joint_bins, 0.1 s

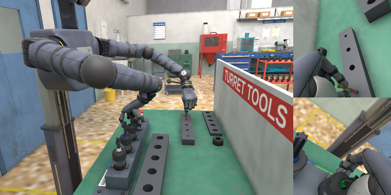R joints 82 25 -106 99 115 -84 -112, 356 -81 122, 0 0 -100, -100 -2 0, 42, tips 14 16 124, 24 73 125, 7 74 125, -10 40 60, -21 40 54. L joints 79 49 -106 76 126 -42 -66, 575 245 86, 1 0 -100, -34 94 -1, 0, tips 15 -35 124, 17 -52 125, 6 -44 70, -10 -40 63, -21 -40 56. Torso joints 812. Base. Camera 646 -811 494, -27 92 -29, 96 27 -4

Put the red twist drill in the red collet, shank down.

126 140 130 135 128 147 156 73 128 128 128 128 128 128 128 128 128 128 128 128 128 128 128 128 128 128 128 128 128 128 0 128 128 128 128 128 128 128 128 127 128 128 127 128 128 128 128 128 128 128
